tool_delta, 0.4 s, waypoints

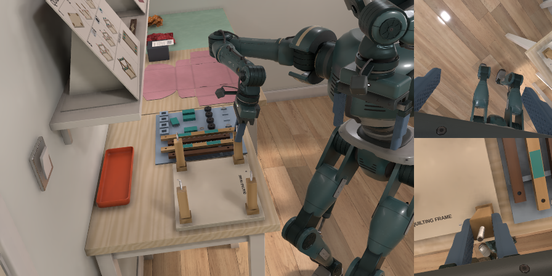R 39 723 1112, -26 97 -3, -9 0 100, 25. L 267 442 667, 0 100 0, -65 0 76, 110. Base. Camera 840, -4 55 84, 100 8 0

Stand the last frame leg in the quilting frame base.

R500500500500500500515 L500500500 B500500500
